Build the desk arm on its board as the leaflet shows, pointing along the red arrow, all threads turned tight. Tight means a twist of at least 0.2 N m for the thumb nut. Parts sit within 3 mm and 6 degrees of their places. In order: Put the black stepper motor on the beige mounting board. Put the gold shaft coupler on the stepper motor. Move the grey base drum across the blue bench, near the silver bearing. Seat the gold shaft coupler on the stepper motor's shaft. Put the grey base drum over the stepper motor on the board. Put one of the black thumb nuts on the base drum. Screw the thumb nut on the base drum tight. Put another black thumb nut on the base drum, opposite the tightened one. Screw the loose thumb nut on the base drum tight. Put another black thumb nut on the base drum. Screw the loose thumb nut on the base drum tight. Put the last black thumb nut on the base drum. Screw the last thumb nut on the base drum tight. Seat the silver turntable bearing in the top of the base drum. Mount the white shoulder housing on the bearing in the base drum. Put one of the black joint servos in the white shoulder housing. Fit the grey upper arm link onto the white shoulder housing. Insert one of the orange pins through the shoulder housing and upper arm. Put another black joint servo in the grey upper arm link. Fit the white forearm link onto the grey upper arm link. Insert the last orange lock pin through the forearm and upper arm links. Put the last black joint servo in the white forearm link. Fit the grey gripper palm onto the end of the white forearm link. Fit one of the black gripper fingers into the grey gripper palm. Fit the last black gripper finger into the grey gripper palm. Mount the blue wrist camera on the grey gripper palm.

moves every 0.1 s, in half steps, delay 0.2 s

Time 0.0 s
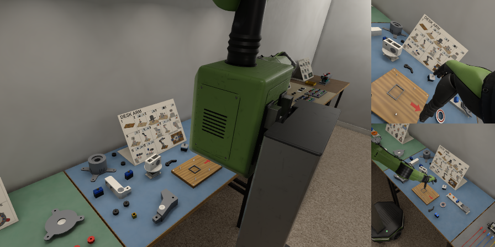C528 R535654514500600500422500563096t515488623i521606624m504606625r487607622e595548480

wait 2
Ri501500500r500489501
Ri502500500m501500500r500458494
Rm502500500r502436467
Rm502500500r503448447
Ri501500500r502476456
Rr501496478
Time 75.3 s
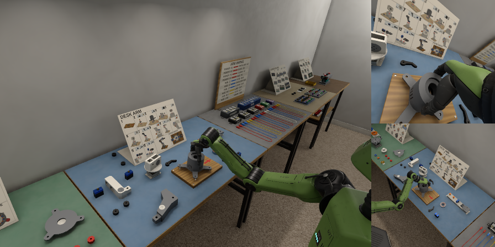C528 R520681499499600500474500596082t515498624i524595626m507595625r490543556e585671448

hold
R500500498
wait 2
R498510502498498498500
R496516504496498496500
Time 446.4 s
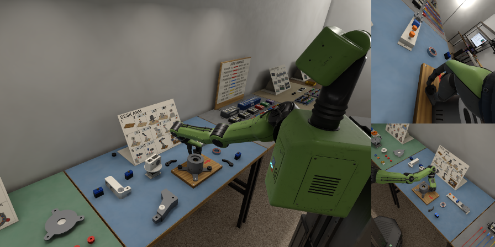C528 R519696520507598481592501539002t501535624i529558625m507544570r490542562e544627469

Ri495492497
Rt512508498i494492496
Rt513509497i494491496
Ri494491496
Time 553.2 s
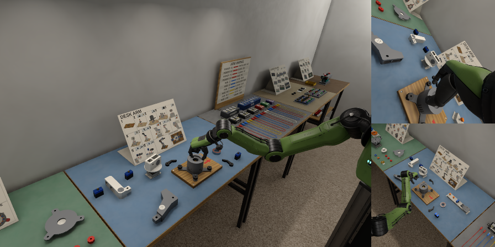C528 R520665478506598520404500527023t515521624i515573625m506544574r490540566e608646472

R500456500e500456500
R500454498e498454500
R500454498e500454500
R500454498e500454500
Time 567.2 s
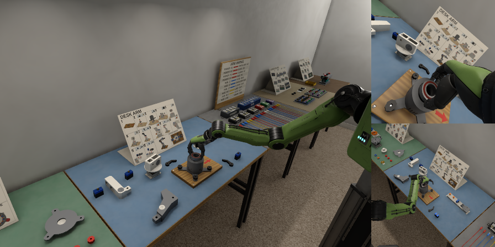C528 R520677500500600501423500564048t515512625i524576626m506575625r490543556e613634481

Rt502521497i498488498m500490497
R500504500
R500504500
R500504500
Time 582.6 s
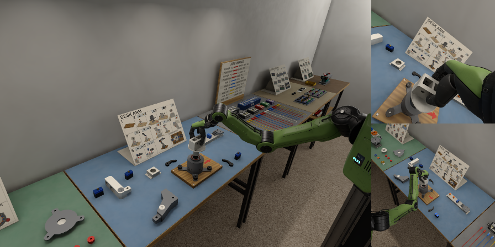C528 R519654499500600499430501571033t514522624i523570625m505570625r489543556e602641484

hold
hold
hold
hold
hold
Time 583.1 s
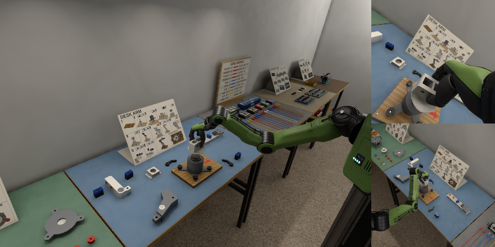C528 R519658499500600499430501571033t514522624i523570625m505570625r489543556e603643484

Rt504533489m500482493
hold
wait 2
R500500498
R500502498
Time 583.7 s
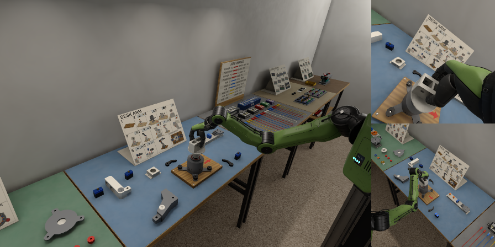C528 R519658499500600499430501571033t515522624i523570625m506570625r489543556e603643484

R500504500
R500504500
R500504500
hold
R500502498
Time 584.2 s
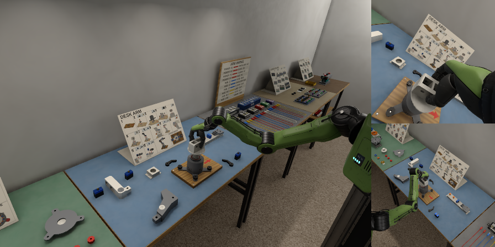C528 R519659499500600499430501571033t515522624i523570625m506570625r489543556e603643483

R500502498
R500504500
R500504500
R502506500
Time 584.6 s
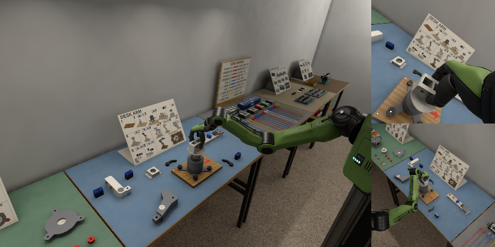C528 R519659499500600499430501571033t515522624i523570625m506570625r489543556e603643483

R500508500
R500512500
R500500500
hold
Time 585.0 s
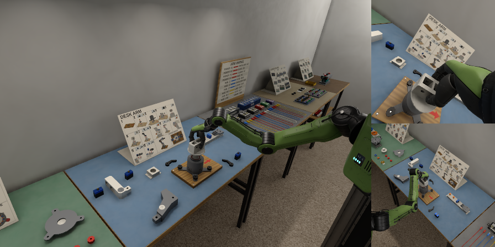C528 R519659499500600499430501571033t515522624i523570625m506570625r489543556e604643483

hold
R500500500
hold
hold
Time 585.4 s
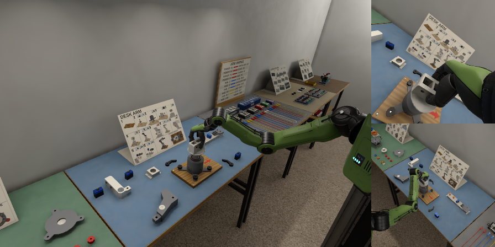C528 R519659499500600499430501571033t515522624i523570625m506570625r489543556e603643483

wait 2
R502500500
hold
R502500502
hold
R502498502
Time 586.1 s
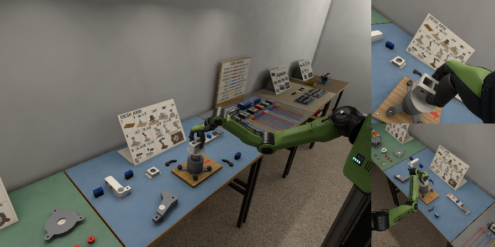C528 R520659499500600499430501571033t515522624i523570625m506570625r489543556e604643483

hold
hold
hold
R502500500
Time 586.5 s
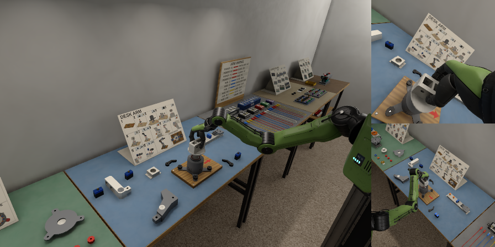C528 R520659500501600499430501571033t515522624i523570625m506570625r489543556e604643484

hold
R500500500
R498500500
R498500498
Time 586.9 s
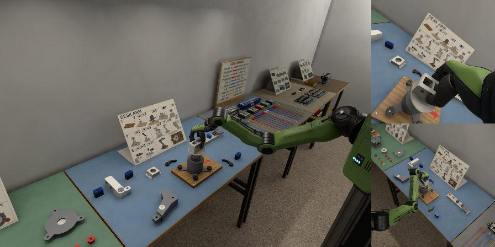C528 R520660500500600499430501572033t515522624i523570625m506570625r489543556e604644484

hold
R500500498
hold
R500502498
hold
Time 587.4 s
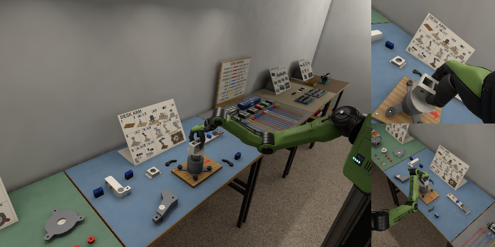C528 R520660499500600499430501571033t515522624i523570625m506570625r489543556e604643484

R498500498
hold
hold
R502500498
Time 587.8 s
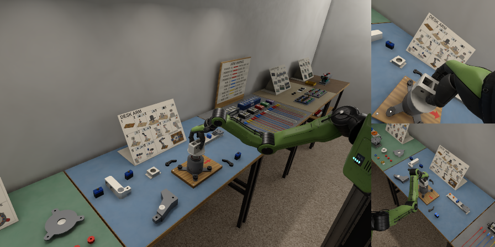C528 R519660499500600499430501571033t515522624i523570625m506570625r489543556e604644483

R502500500
R502502500
hold
hold
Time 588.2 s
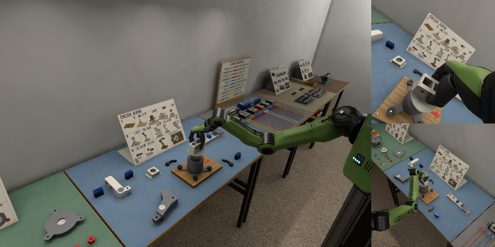C528 R519661499500600499430501571033t515522624i523570625m506570625r489543556e604644483

R500500500
hold
R502500500
R502500500
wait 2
R500502500
R500506500t502533488
R500508500502498500500
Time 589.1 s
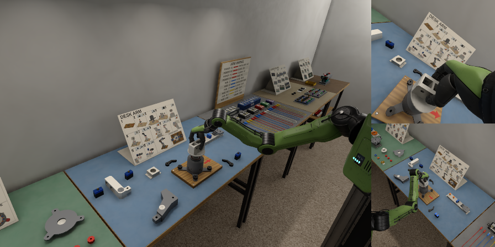C528 R520661499500600499430501571033t515522624i523570625m506570625r489543556e604644484

R500510498
R500510498
R500512498
R500510500
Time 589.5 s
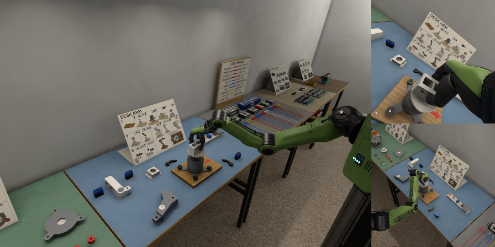C528 R520663500500600500429500571033t514522624i523570625m506570625r489543556e605645484

R500510500
R500510500500500502500
R500512498
R500510498
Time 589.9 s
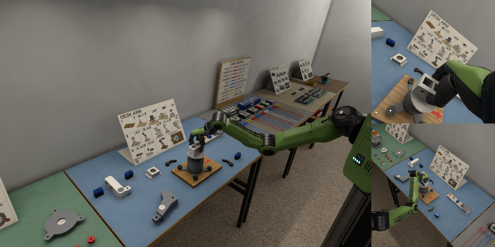C528 R520665499500600500429501571033t514522624i523570625m506570625r489543556e606646483

R502510500
R502512500
R500512500
R500510500
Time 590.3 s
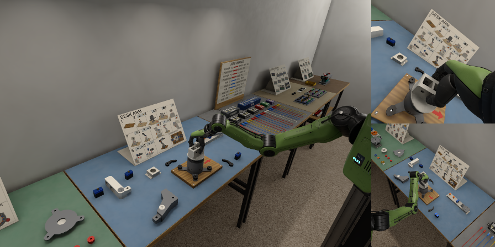C528 R520668499500600499429500571033t514522624i523570625m506570625r489543556e607647483

R500510500
R500508500
hold
hold
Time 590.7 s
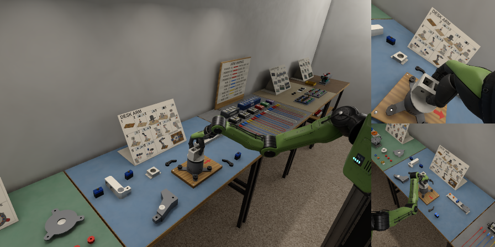C528 R520670499499600499429500571033t514522624i523570625m506570625r489543556e607648483

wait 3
R500504500t501517496i499492498m500491497
Rt500499500i500499500m500499500
Rt500499500i500502500m500501500
Rt500498500i500503500m500503500
Rt500497500i500504500m500504500
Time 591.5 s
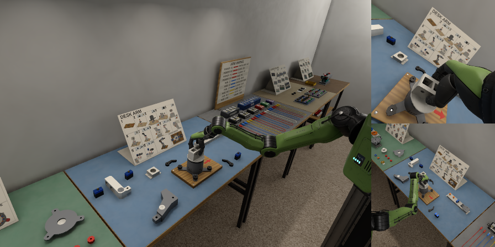C528 R519670499499600499429500571035t514520624i523570625m506570625r489543556e607648483

Rt500493500i500508500m500508500r500499502
Rt500492500m500508500r500499505
Rt501495500i500506500
Rt501499500r500499505
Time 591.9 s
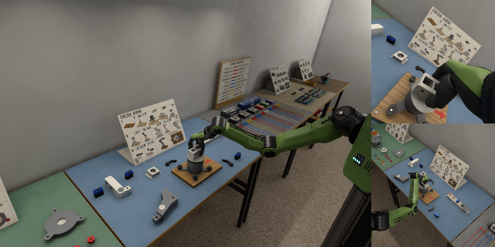C528 R520671499499600499429500571047t514515624i523577625m506577626r489543557e608648483

Rr501499505
R500490500
R500476500r500499503
R500466498r500499502
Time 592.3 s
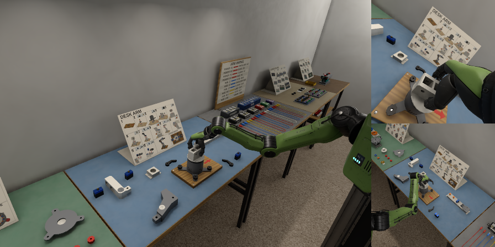C528 R520671499499600499429500571053t515512624i523581625m506581625r490541564e608648483

R498464498
R500464500
R500462502500502500500
R500458500
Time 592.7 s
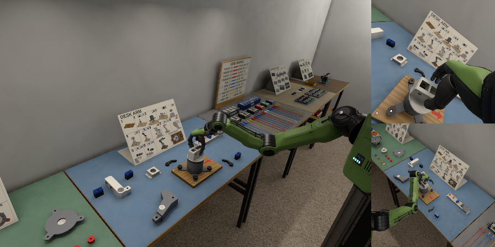C528 R519665499499600499429500571053t515513624i523581625m506581625r490540566e606646483

R500452500
R502458500
hold
R500494500
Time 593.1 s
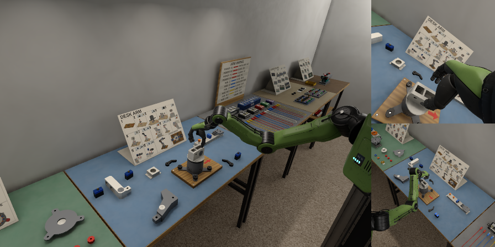C528 R519656499499600499430500571053t515513624i523581625m506581625r490540566e603643484

hold
hold
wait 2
B506500501
B517500503
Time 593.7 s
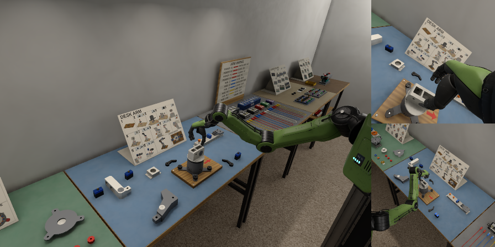C528 R519654499499600499430500571053t515513624i523581625m506581625r490540566e602641484

B530500505
R492506497500500498500 B541500509
B551501511
B559501512
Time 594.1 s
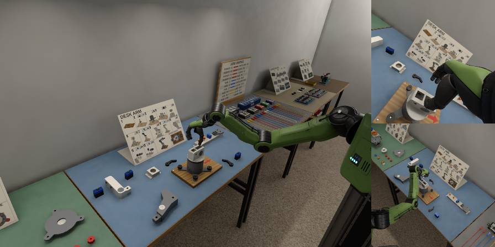C528 R514653498499600499430500571053t515513624i523581625m506581625r490540566e596641483

B565501511
B568501511
B569501512
B568501511
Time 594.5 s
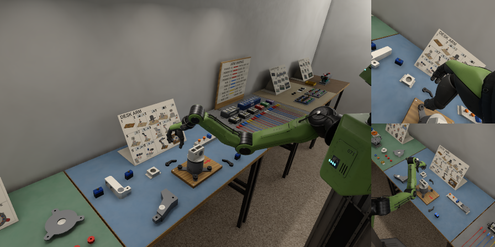C528 R488654489500600499427500569053t515513624i523581625m506581625r490540566e571641476

B564501510
B558501509
B550501508
B540500506
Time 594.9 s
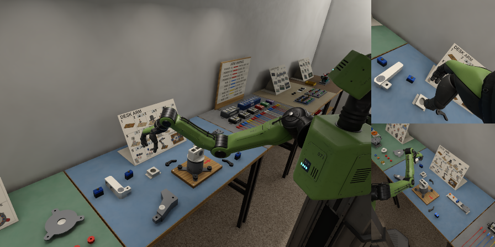C528 R458654478500600499425500566053t515513624i523581625m506581625r490540566e541641468

B528500503
B515500502
hold
hold
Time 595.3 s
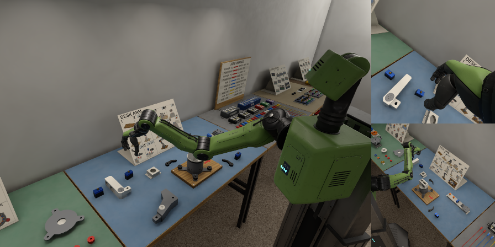C528 R439655471500600499424501565053t515513624i523581625m506581625r490540566e523641463

hold
hold
hold
hold
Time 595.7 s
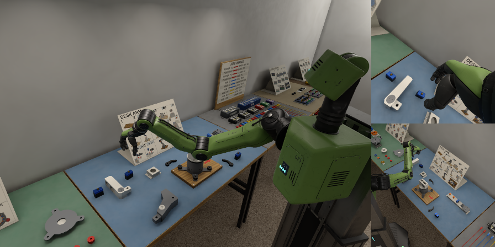C528 R439654470500600499424500565053t515513624i523581625m506581625r490540566e522641462

hold
R491520509t500505500i500496500m500496500
R483546519i500495500m500495500
R476568528502500500500t500505500m500495500
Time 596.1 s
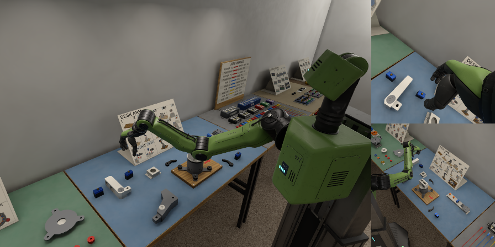C528 R438654470500600499424500565053t515513624i523581625m506581625r490540566e522641462

R478576535502500500500t500504500i501495500m500495500
R483580537t500503500i500499500m500498499
R488576533502500500500t501514498i500493499m500493498r500500498
R492566530t500502500i500499500m500498500r500500499
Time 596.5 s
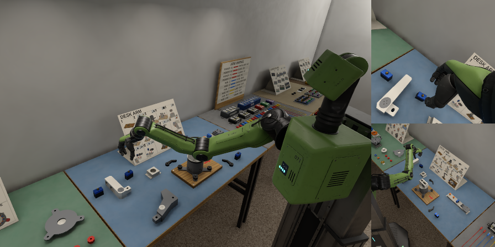C528 R434666475500600500424500565042t515518624i523575625m506575625r490540566e523642463

R496552524t500511498i500493499m500494499r500500498
R501532514t499494501i500502501m500503501r500500501
hold
hold
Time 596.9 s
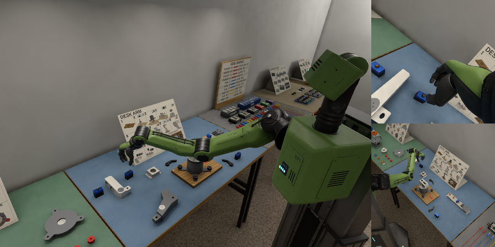C528 R432680482501600501424500565031t516525624i524571625m506571625r490540565e524644463

R500498500500500500500
hold
hold
hold
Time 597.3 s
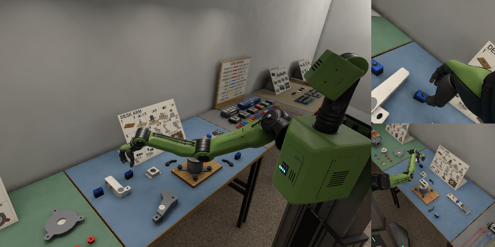C528 R433681482500600501424500565037t515521624i524573626m506573625r490540566e525644463

R500522500500498500500
R500546500500496500500
R502562500500496500500
R500556500
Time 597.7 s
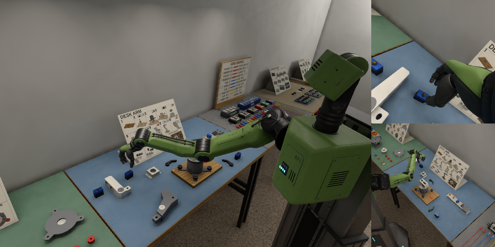C528 R433684482501600501423500564038t515520624i523573626m506573625r490540566e525644463

R500546500498498502500
R500532500
R502518500500498500500
hold
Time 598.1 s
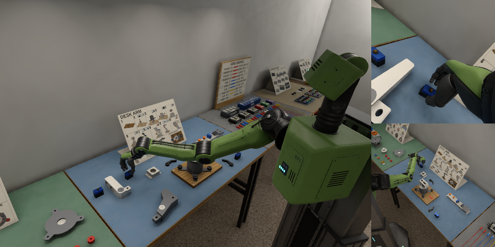C528 R432695483500600500422500563038t515520624i523573626m506573625r490540566e526646462

hold
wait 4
Rt500506500i500494500m500495500
hold
Ri500494500
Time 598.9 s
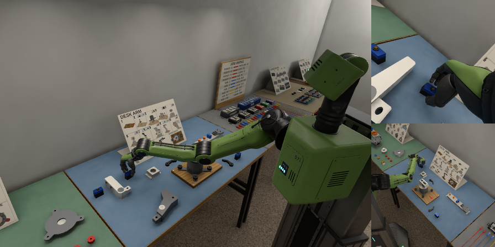C528 R433696483500600500422500562038t515520624i523573626m506573625r490540566e526647462

Rt500504500i500494500m500495500
Rt500504500i500494500m500495500
Rt500504500i500494499
Rt500504500i500493499m500495500
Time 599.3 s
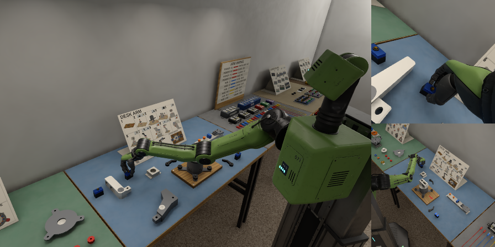C528 R433696483500600500422500562024t515527624i524565626m506567625r490540566e526647462

Rt500501500i500498500m500495500
Rt500499500m500495500
Rt501505499i499498499m500499499
Rt501513497i499494498m500497498r500500498
